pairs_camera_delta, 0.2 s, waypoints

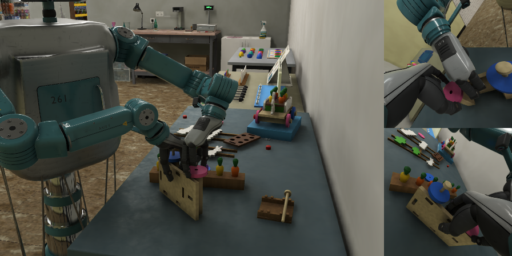R -43 128 1045, 2 95 30, 82 -19 55, 19, tips 15 29 125, 24 63 125, 7 63 125. L 11 105 1001, 1 95 33, 56 -27 78, 36, tips 16 -12 125, 16 -82 125, 6 -44 68. Base. Camera 1403, 0 -95 -32

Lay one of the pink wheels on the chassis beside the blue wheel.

R: position x=+0 y=+0 z=+0 grip=-1 thumb thumb_x=+0 thumb_y=+1 thumb_z=-1 index index_x=+0 index_y=+0 index_z=+0 | L: position x=+0 y=+0 z=+0 grip=-1 thumb thumb_x=+0 thumb_y=+1 thumb_z=+0 index index_x=+0 index_y=+0 index_z=+0 middle middle_x=+0 middle_y=+0 middle_z=+0 | base forward=+0 left=+0 turn_left=-0.1
